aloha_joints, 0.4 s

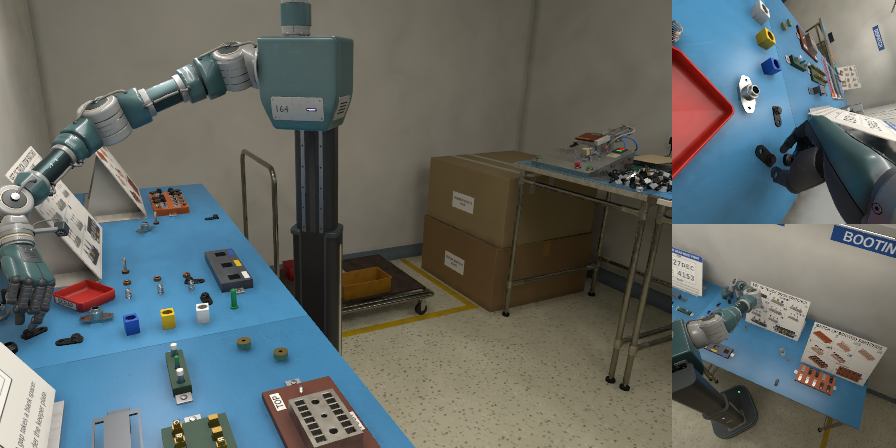R joints 59 49 -82 53 -52 42 72, 642 -322 932, 37 -9 -93, 24 97 0, 13, tips 15 27 125, 15 66 126, 6 44 74, -10 40 66, -22 39 59. Torso joints 880. Base. Camera 1281 463 1389, -91 -27 -30, -29 96 1
[1.021, 0.847, -1.425, 0.919, -0.912, 0.738, 1.259, 0.13, 0.015, 0.027, 0.125, 0.015, 0.066, 0.126, 0.006, 0.044, 0.074, -0.010, 0.040, 0.066, -0.022, 0.039, 0.059, 0.880, 0.000, 0.000, 0.000]

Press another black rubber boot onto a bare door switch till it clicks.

[0.993, 0.822, -1.410, 0.878, -0.895, 0.734, 1.217, 0.14, 0.015, 0.027, 0.124, 0.015, 0.066, 0.126, 0.006, 0.044, 0.075, -0.010, 0.040, 0.066, -0.021, 0.039, 0.059, 0.880, 0.000, 0.000, 0.000]
